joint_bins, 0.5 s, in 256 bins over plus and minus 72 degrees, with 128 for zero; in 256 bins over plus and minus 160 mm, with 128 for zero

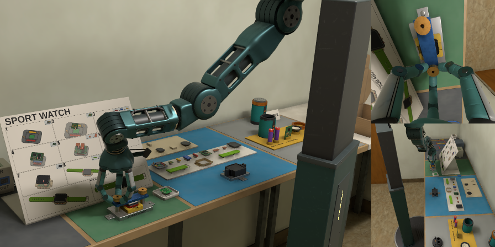R joints -65 42 46 -35 -109 -63, 336 407 58, 0 0 -100, -53 85 0, 23, tips 0 -21 152, 18 10 152, -16 9 152. Torso joints 779. Base. Camera -474 1323 694, 51 -80 -32, -83 -56 5

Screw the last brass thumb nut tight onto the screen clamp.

128 101 178 131 177 29 44 128 126 129 129 129 128 127 129 128 128 128 128 128
